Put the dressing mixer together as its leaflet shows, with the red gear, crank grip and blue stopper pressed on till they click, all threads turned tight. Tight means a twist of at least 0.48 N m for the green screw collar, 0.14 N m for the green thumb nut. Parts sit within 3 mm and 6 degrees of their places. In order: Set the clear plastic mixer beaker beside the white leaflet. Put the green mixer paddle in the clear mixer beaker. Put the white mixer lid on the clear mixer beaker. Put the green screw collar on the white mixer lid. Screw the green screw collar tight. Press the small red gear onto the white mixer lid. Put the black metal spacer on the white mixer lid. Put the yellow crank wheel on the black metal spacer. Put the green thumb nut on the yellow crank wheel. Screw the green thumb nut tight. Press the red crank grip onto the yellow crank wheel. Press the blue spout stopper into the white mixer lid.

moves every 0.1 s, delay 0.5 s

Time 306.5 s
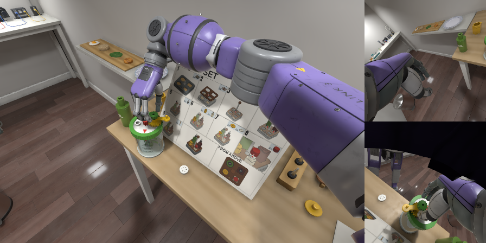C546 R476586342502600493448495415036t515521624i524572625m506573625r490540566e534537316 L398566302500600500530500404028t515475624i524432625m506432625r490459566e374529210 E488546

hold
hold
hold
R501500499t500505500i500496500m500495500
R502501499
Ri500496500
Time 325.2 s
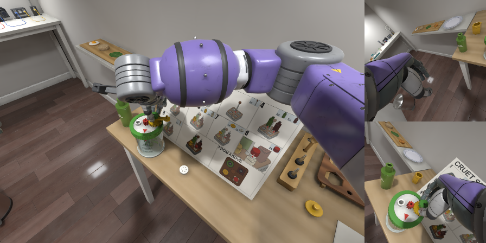C546 R476587342495600505529497596019t515529624i524563625m505563624r489543556e550538317 L398566301500600500530500404028t515475624i524432625m506432625r490459566e374529210 E488546

hold
R501503500500500499500
Rm500492497
hold
Re499496499
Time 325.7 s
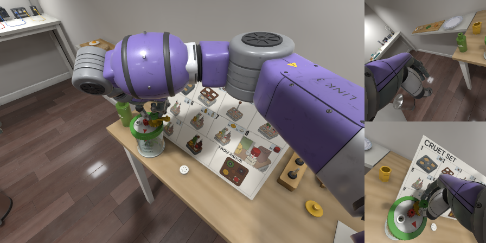C546 R477587342500600507582496557019t515529624i524563625m505563624r489543556e530534316 L398566302500600500530500404028t515475624i524432625m506432625r490459566e375529210 E488546

R501502500t501510498i499496499m500496499
R501500500t501500500i500499500m500499500e499493500
R501500500t500499500i500501500m500501500e499494500
Rt500499500i500502500m500502500
R500499500t500499500i500503500m500503500
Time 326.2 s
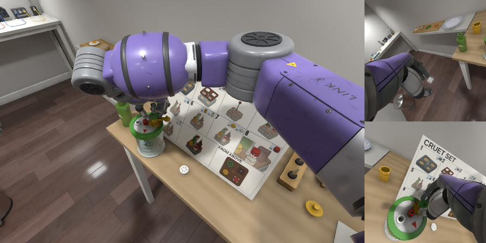C546 R476587342500600507582496557019t515529624i524563625m505563624r489543556e529534315 L398566301500600500530500404028t515475624i524432625m506432625r490459566e375529210 E488546

R500499500t500498500i500503500m500503500e499495500
R500498500500488500500t500495500i500506500m500506500r500499504e507482502
R500498500500467500500t500495500m501506500r501498506e524475504
R501499500500452500500t500497500i500504500r501498508
R502500500500447501500
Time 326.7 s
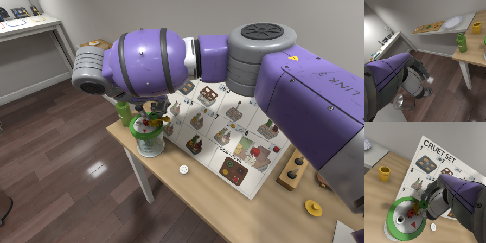C546 R476587342500600507582496557024t515526624i524565625m505564625r489543556e529531315 L398566302500600500530500404028t515475624i524432625m506432625r490459566e374529210 E488546

R501500500500446501500r500500504
R500499500500446500500i500501500r500500502
R500500500500447500500e550499494
R501500501499446501500
R501500501499450501500e538498491
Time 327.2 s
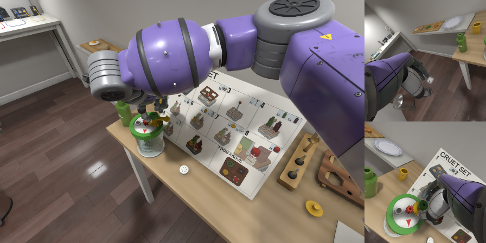C546 R476586342498600506544495589035t515521624i524571625m506572625r490541563e537523317 L398566302500600500530500404028t515475624i524432625m506432625r490459566e374529210 E488546

R501500502500456501500
R499500501500460501500
R499500502500463501500
R500499503500466501500
R500499503499467501500e499521502
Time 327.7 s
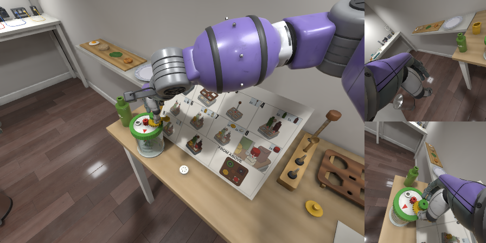C546 R477586342494600501450497587036t515521624i524572625m506572625r490540565e564522315 L398566301500600500530500404028t515475624i524432625m506432625r490459566e374529210 E488546

R499500502499464500500e494538504
R499500501500458500500e483544505
R500501500500453501500
R499500500500450501500
R499502500500447500500
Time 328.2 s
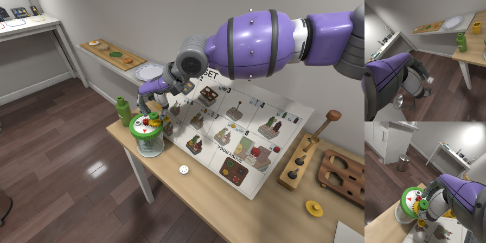C546 R477586342495600497406496534036t515521624i524572625m506572625r490540565e571522313 L398566301500600500530500404028t515475624i524432625m506432625r490459566e374529210 E488546

R498501500500445499500e431497505
R498500499500453499500
R499498499501473499500
R501499500501491499500
R502500501
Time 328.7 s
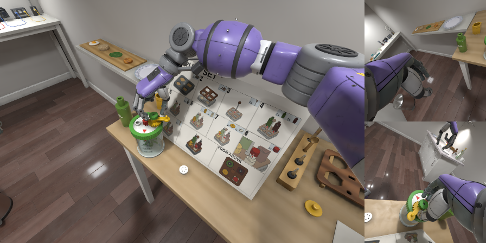C546 R477587342498600493411495454036t515521624i524572625m506572625r490540565e559539316 L398566302500600500530500404028t515475624i524432625m506432625r490459566e374529210 E488546

hold
Rt500503500i500498500m500497500
R500501502t500505500i500497500m500496500
R501501502
Rt500504500i500497500m500496500
